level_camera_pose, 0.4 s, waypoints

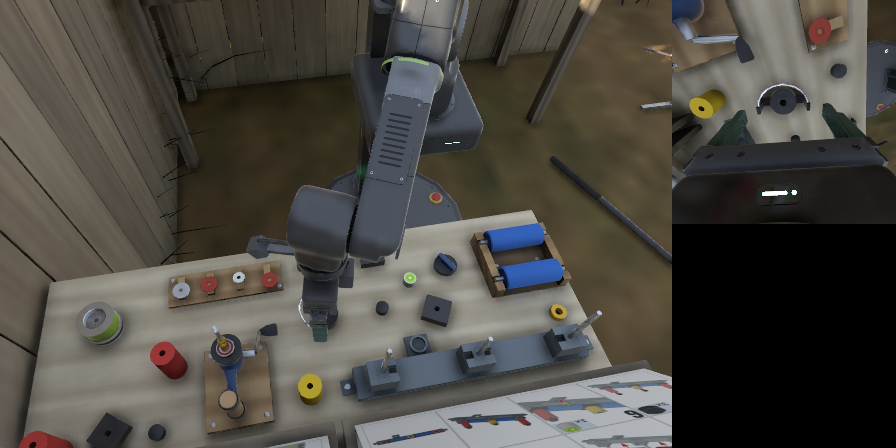R -14 680 308, 0 100 0, 5 0 100, 110. Camera 750, 1 83 55, 100 -1 0
R497670327500600500505500600110

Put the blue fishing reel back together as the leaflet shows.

R497678327
